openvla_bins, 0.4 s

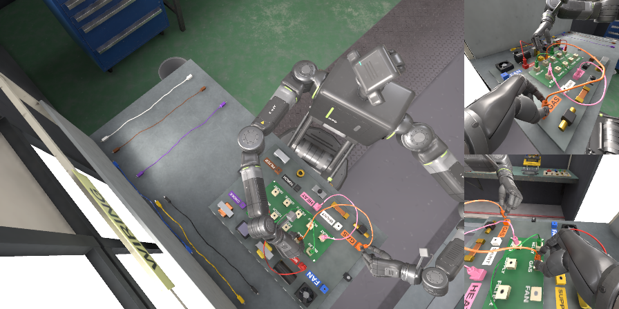R 253 321 1038, 49 3 87, 48 82 -30, 2, tips 17 34 124, 17 57 126, 6 45 62, -10 43 55, -22 41 51. L 499 350 1033, -18 -30 94, 97 -21 12, 3, tips 15 -33 124, 16 -56 126, 6 -45 64, -10 -43 56, -22 -42 51. Base. Camera 1169, -1 -33 -94

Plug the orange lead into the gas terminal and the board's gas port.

128 128 128 128 128 128 0 128 128 128 128 128 128 128 128 128 128 128 128 128 128 128 127 127 129 128 128 128 1 128 128 128 128 128 128 128 128 128 128 128 128 128 128 128 128 128 128
